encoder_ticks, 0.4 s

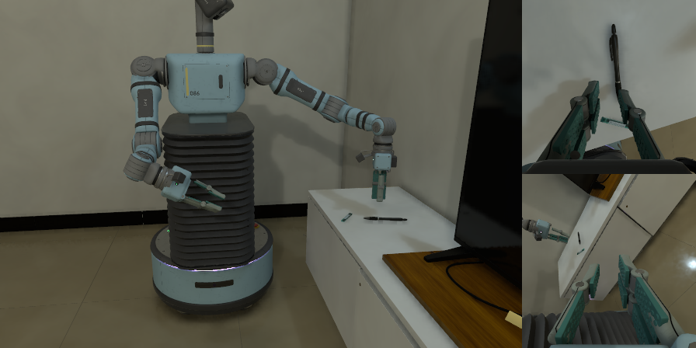R joints 36 -3 59 -120 91 -27, 475 14 570, 0 89 -47, 53 -40 -75, 26. L joints 6 62 68 64 -81 53, 317 566 508, 8 -2 -100, 95 -31 9, 26. Torso joints 37. Camera 1545 0 963, -95 12 -28, 13 99 0
2457,2016,2722,682,3082,1744,26,2115,2752,2826,2780,1122,2648,26,37

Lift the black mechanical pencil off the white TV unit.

2558,1917,2610,633,3053,1825,26,2134,2705,2840,2728,1123,2768,26,37
